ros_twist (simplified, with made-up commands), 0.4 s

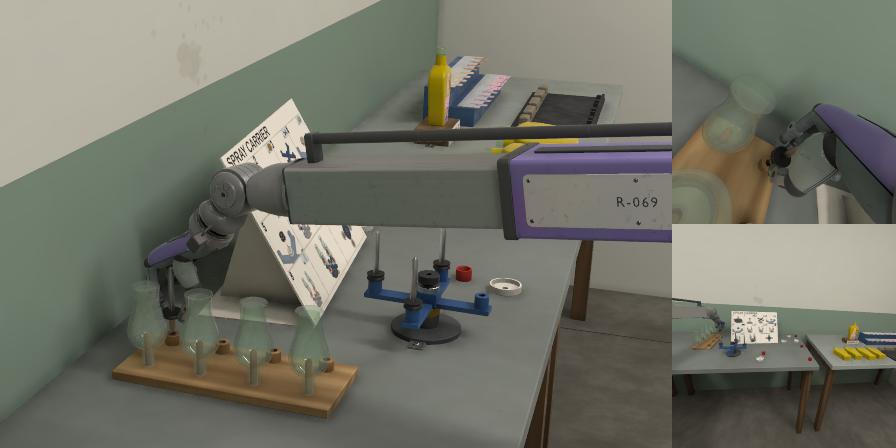R 894 -189 66, 0 0 -100, 99 -17 0, 21, tips 15 29 122, 25 64 123, 6 65 123, -8 28 67, -17 30 58. Base. Camera 240 1141 720, 27 -90 -33, -95 -30 2

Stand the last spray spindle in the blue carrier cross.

twist: {linear: {x: -0.117, y: -0.053, z: 0.145}, angular: {x: 0.00, y: 0.00, z: 0.04}}
gripper: {position: 0.006}
thumb: {thumb_x: 0.000, thumb_y: 0.005, thumb_z: -0.002}
index: {index_x: -0.001, index_y: -0.004, index_z: -0.001}
middle: {middle_x: 0.002, middle_y: -0.004, middle_z: 0.000}
ring: {ring_x: 0.000, ring_y: 0.000, ring_z: -0.004}
little: {little_x: -0.001, little_y: 0.001, little_z: -0.003}
cmd_vel: {linear: {x: 0.000, y: 0.000}, angular: {z: 0.000}}
